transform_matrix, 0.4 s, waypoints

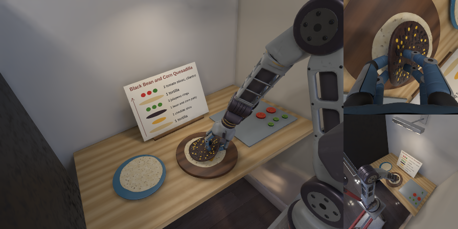R 730 17 50, 33 26 -91, 71 56 42, 4, tips 18 -9 146, 18 11 145, -18 12 146, -18 -9 146. Camera 261 474 698, 71 -42 -57, -58 -80 -14
matrix: -0.617 0.713 0.333 0.730 0.787 0.560 0.258 0.017 -0.002 0.421 -0.907 0.050; gripper: 0.004; thumb: 0.018 -0.009 0.146; index: 0.018 0.011 0.145; middle: -0.018 0.012 0.146; ring: -0.018 -0.009 0.146

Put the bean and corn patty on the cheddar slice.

matrix: -0.617 0.714 0.331 0.722 0.787 0.561 0.257 0.011 -0.002 0.419 -0.908 0.049; gripper: 0.040; thumb: 0.018 -0.030 0.146; index: 0.018 0.027 0.146; middle: -0.018 0.028 0.146; ring: -0.018 -0.028 0.146
